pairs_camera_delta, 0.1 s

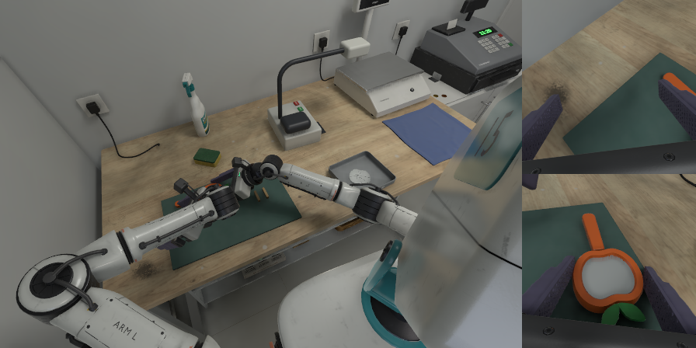R -173 66 891, -79 34 51, 8 -77 63, 90. L -258 144 730, -67 31 67, 25 -76 61, 128. Base. Camera 740, -8 -64 -77

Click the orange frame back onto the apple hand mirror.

R: position x=+1 y=-1 z=-1 rotation rx=-0.4 ry=+1.1 rz=-0.8 grip=-10 | L: position x=+0 y=+0 z=+0 rotation rx=+0.0 ry=+0.0 rz=+0.0 | base forward=+0 left=+0 turn_left=+0.0
